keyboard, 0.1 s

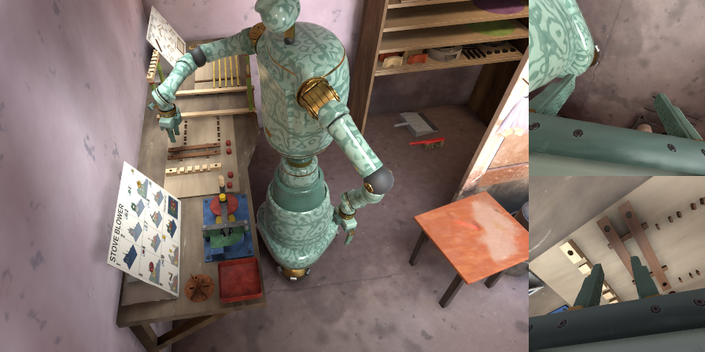R -432 1078 1253, 0 100 -1, 20 1 98, 38. L 269 1384 955, -7 100 2, 32 4 -95, 110. Base. Camera 2020, -3 73 68, 100 4 0

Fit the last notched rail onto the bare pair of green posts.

R> d8 f7 s20 q4
